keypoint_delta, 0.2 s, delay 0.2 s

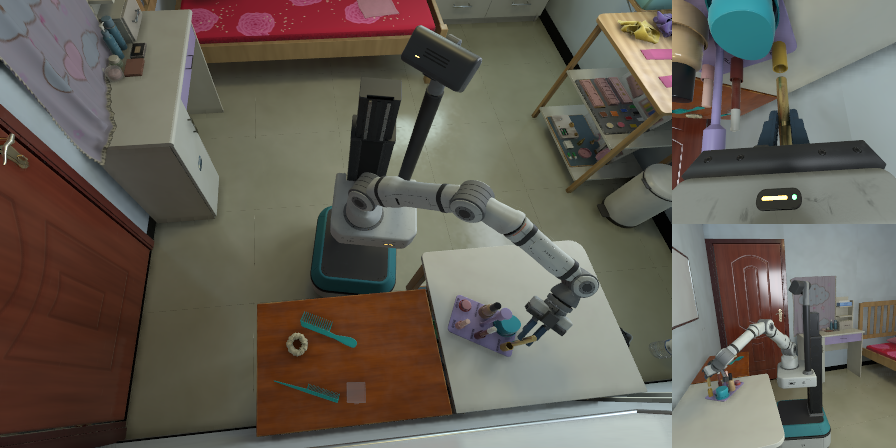R 588 1059 150, -50 62 -60, 76 0 -64, 16. Base. Camera 1194, 2 90 44, 100 -2 0

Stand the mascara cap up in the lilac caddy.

R497514498502497495495497501
